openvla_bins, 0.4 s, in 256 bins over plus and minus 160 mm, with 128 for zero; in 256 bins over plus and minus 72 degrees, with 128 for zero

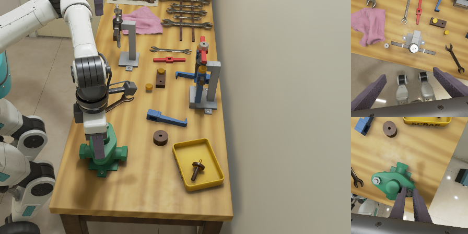R -194 84 945, -7 68 73, 19 73 -66, 18. L -260 -372 1179, -7 68 73, 37 70 -62, 128. Base. Camera 863, 7 -68 -73

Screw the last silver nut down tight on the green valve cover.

128 128 128 126 143 144 66 128 128 128 128 128 128 255 128 128 128
